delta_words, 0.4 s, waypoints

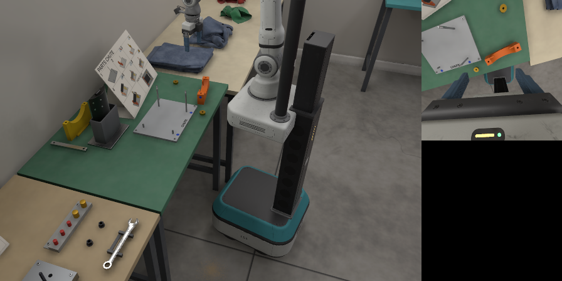R -82 826 1627, 0 100 0, 51 0 86, 93. Base. Camera 1134, 0 66 75, 100 0 0

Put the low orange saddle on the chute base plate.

R right 19 down 72 away 22 tipnear 5 cw 25 close 33
